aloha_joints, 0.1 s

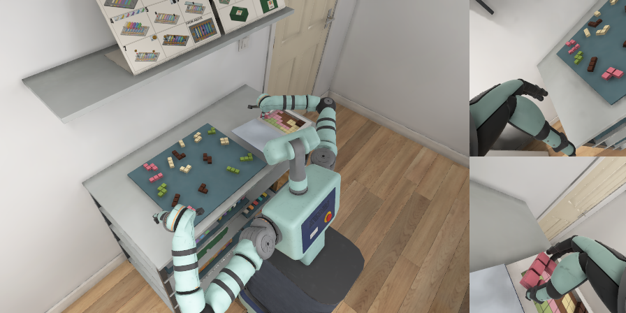R joints 104 86 -81 106 100 -121 145, 576 -413 96, 8 -14 -99, 45 -88 16, 65, tips 13 4 105, 18 84 106, 3 78 105. L joints -28 84 89 128 138 -117 74, 338 419 197, 0 0 -100, -100 -10 0, 81, tips 13 10 103, 18 -89 104, 3 -90 105. Torso joints 135. Base. Camera -158 653 1134, 45 -50 -74, -73 -69 3
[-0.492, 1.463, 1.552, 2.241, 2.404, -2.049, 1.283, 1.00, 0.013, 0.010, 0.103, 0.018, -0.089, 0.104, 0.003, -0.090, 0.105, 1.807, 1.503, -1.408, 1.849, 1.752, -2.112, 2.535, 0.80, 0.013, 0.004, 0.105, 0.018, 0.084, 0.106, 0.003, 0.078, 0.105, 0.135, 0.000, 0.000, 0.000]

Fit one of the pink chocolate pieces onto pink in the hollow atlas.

[-0.493, 1.463, 1.551, 2.241, 2.403, -2.048, 1.284, 1.00, 0.013, 0.010, 0.103, 0.018, -0.089, 0.104, 0.003, -0.090, 0.105, 1.828, 1.502, -1.481, 1.697, 1.788, -2.159, 2.605, 0.62, 0.012, 0.007, 0.105, 0.017, 0.085, 0.106, 0.003, 0.074, 0.105, 0.135, 0.000, 0.000, 0.000]
